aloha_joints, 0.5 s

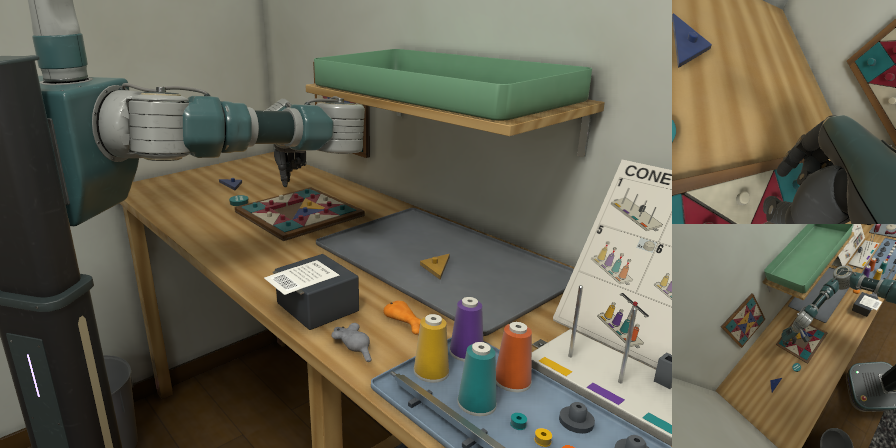R joints 79 46 -89 93 55 -55 46, 650 -148 70, 1 1 -100, 98 19 1, 11, tips 15 28 124, 15 66 125, 6 43 74, -10 40 66, -21 39 59. Torso joints 653. Base. Camera -732 -726 558, 88 28 -39, 29 -96 -3
[1.385, 0.795, -1.553, 1.615, 0.967, -0.960, 0.806, 0.12, 0.015, 0.028, 0.124, 0.015, 0.066, 0.125, 0.006, 0.043, 0.074, -0.010, 0.040, 0.066, -0.021, 0.039, 0.059, 0.653, 0.000, 0.000, 0.000]

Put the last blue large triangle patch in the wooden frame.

[1.409, 0.392, -1.554, 1.224, 1.022, -0.941, 0.713, 0.12, 0.016, 0.028, 0.124, 0.015, 0.065, 0.126, 0.006, 0.043, 0.074, -0.010, 0.040, 0.066, -0.022, 0.039, 0.060, 0.653, 0.000, 0.000, 0.000]
